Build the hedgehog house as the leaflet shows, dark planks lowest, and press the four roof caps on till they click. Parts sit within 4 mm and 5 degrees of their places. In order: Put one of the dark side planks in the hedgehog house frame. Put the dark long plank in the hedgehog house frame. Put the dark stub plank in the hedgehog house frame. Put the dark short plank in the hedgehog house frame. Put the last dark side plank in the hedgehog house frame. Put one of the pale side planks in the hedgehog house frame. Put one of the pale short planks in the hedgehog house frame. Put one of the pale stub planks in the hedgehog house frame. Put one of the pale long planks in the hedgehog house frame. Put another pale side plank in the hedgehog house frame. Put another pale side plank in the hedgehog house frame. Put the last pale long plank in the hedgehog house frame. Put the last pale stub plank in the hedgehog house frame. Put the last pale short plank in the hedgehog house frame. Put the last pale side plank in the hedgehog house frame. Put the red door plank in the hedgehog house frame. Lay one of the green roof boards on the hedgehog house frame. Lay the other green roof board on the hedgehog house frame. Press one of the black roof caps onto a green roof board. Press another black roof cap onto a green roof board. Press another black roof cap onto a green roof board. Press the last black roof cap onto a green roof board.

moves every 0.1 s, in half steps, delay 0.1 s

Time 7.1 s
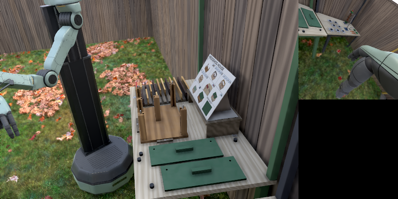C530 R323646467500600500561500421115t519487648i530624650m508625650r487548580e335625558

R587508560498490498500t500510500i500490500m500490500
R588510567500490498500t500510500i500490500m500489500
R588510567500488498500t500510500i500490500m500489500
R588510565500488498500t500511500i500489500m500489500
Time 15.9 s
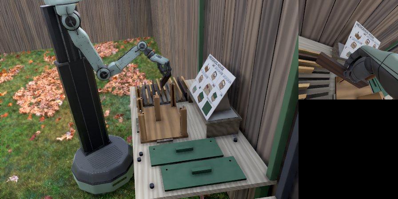C530 R512665634513599492590485458006t519544648i531569650m509570650r486552567e402652631

R495450402498528502500
R496456400496528501500
R494462396496528501500
R492476394498530502500
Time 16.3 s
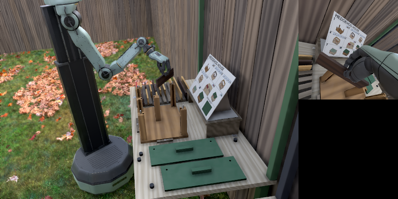C530 R511655611510599489579485440006t519544648i531569650m509570650r486552567e408650627

R493486392498532502500
R493494392498532502500
R493496392498530502500
R493498392498530502500t504528488m498485493
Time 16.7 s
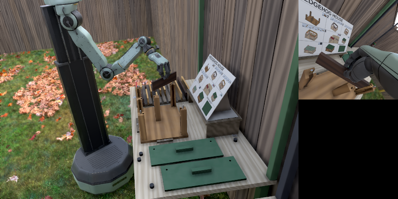C530 R509652587506599486563486423006t519544648i531569650m509570650r486552567e413648620

R493498390498530502500
R493498390496530501500
R493498392498532500500
R493498392498532502500
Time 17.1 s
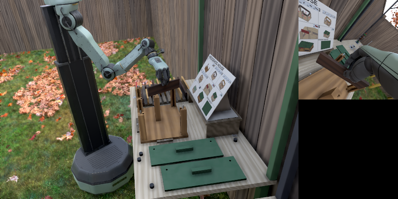C530 R507652563501599485544486411006t519544648i531569650m508569650r486552567e418644612

R495498392498530502500
R494500394498528500500
R494502400498528500500
R495506421498522502500
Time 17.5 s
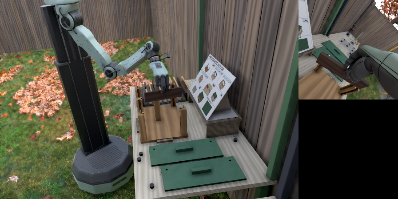C530 R505652542497599485525486404006t519544648i531569650m508569650r486552567e424639604

R495508445498514502500
R498504473498508500500
hold
hold
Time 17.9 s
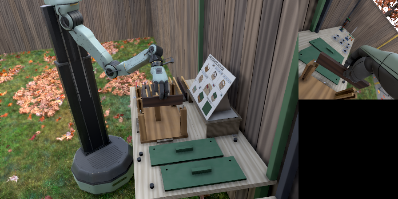C530 R504653528495599485512486402006t519544648i531569650m508569650r486552567e427635599

hold
R500500500
hold
R496502499
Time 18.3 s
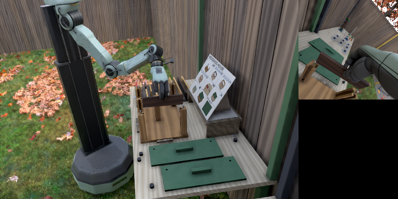C530 R504653529495599485512485402006t519544648i531569650m508569650r486552567e427635599

R488506502502502500500
R488514502504504501500
R494520501
R498524500
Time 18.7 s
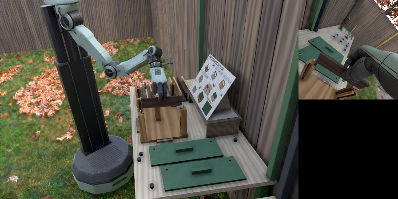C530 R502656529494599486511487401006t519544648i531569650m508569650r486552567e426636599

R500528500
R500526500
R500522500
R502516500
